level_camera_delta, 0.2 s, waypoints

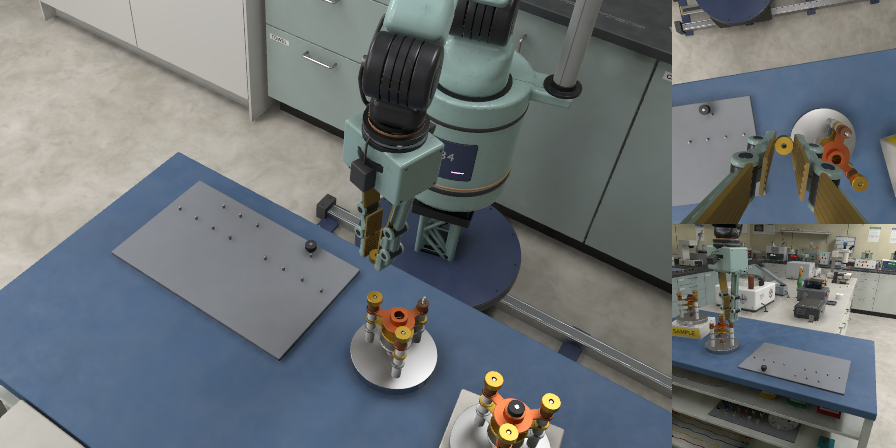R 101 901 800, -2 100 0, 63 1 -78, 24. Base. Camera 1939, 3 73 69, 100 -4 0

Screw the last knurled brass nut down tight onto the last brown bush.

R545500464499477498476 B500500500
